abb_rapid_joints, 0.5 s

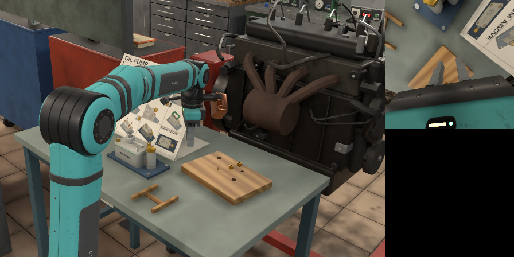R joints -21 4 97 1 79 59, 647 233 945, -1 1 -100, 62 79 0, 29. Camera -257 -671 1583, 64 64 -42, 71 -70 4
MoveAbsJ [-21.5,3.5,97.4,0.6,79.1,59.4], vmax, fine, tool0;
g_MoveTo 29.4;

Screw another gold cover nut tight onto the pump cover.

MoveAbsJ [-10.5,7.5,96.6,0.0,75.7,7.8], vmax, fine, tool0;
